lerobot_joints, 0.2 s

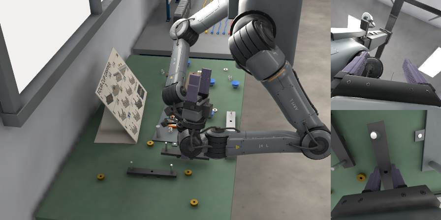R joints 56 5 -114 85 -60 -32 -11, 272 13 43, 0 0 -100, 0 -100 0, 30. L joints -42 8 16 133 6 95 24, 175 293 574, -10 -30 95, 20 93 32, 94. Torso joints 665. Base. Camera 36 1362 1191, 19 -81 -56, -98 -20 -4
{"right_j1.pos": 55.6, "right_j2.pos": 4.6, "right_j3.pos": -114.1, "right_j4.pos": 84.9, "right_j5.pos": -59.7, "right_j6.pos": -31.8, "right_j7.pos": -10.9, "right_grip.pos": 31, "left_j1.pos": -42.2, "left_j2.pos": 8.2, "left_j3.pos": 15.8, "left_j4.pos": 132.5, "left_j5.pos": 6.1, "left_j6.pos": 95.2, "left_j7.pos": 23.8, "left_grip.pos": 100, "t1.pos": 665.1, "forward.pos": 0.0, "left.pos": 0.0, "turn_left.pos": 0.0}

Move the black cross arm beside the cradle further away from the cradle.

{"right_j1.pos": 55.2, "right_j2.pos": 4.3, "right_j3.pos": -114.4, "right_j4.pos": 83.8, "right_j5.pos": -58.9, "right_j6.pos": -31.7, "right_j7.pos": -11.6, "right_grip.pos": 0, "left_j1.pos": -42.2, "left_j2.pos": 8.2, "left_j3.pos": 15.8, "left_j4.pos": 132.5, "left_j5.pos": 6.1, "left_j6.pos": 95.2, "left_j7.pos": 23.8, "left_grip.pos": 100, "t1.pos": 665.1, "forward.pos": 0.0, "left.pos": 0.0, "turn_left.pos": 0.0}
